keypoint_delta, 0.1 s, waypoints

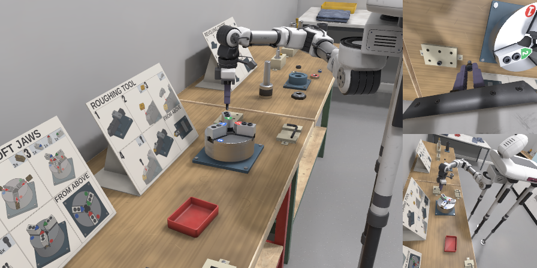R 87 544 1413, -1 100 0, -4 0 -100, 13. Base. Camera 688, 0 43 90, 100 1 0

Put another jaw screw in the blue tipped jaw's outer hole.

R477458415493501486506501513 B499500500
